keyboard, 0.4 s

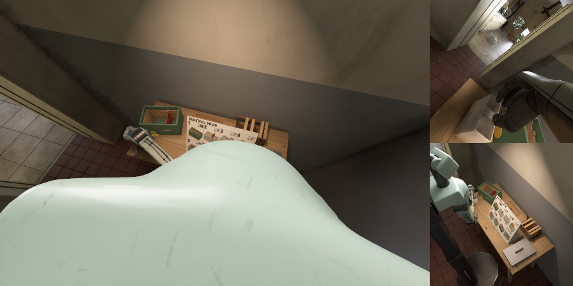R -474 820 388, 0 96 28, -94 -9 34, 26, tips 19 34 149, 31 79 150, 8 79 150, -14 49 80. Base. Camera 966, 0 91 40, 100 0 0

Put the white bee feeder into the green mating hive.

> f17 w5
